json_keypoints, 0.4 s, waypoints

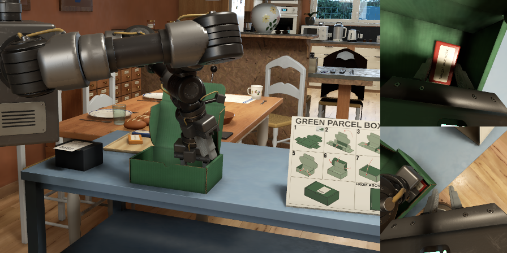R 543 -118 940, 41 11 -91, 25 -97 0, 26. L 570 18 825, 18 19 -97, 71 -70 0, 55. Base. Camera -59 -1321 1314, 40 89 -22, 91 -41 2
{"right": {"points": [494.0, -131.5, 1048.7, 537.1, -96.3, 939.9, 548.4, -140.6, 939.7]}, "left": {"points": [548.4, -4.7, 940.5, 596.6, -8.6, 824.5, 543.1, 44.1, 824.8]}, "base": [0.0, 0.0, 0.000]}

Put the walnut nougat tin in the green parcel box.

{"right": {"points": [494.3, -131.3, 1048.6, 537.3, -96.1, 939.8, 548.7, -140.5, 939.6]}, "left": {"points": [548.7, -4.7, 939.4, 602.2, -13.8, 823.2, 538.0, 49.3, 823.6]}, "base": [0.1, 0.0, 0.000]}
